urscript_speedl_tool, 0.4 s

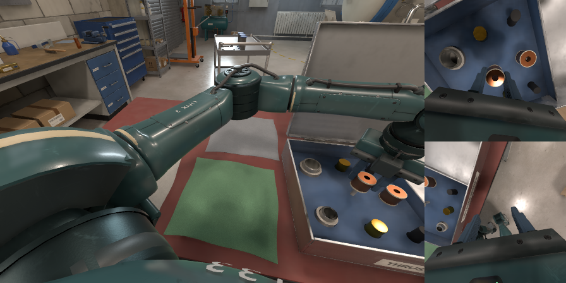R 413 244 -20, 16 98 9, 44 1 -90, 68. L 357 328 251, 11 99 13, 69 2 -72, 35. Base. Head 43 40. Camera 413, 0 64 77, 100 0 0

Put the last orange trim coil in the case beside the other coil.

speedl(in_tool([0.000, 0.000, 0.000, 0.00, 0.00, 0.00]), a=5) # right
rq_move(98) # right
speedl(in_tool([-0.004, 0.002, 0.015, 0.00, 0.00, 0.00]), a=5) # left
rq_move(182) # left
set_base([0.000, 0.000, 0.000])
set_head([0.00, 0.00])
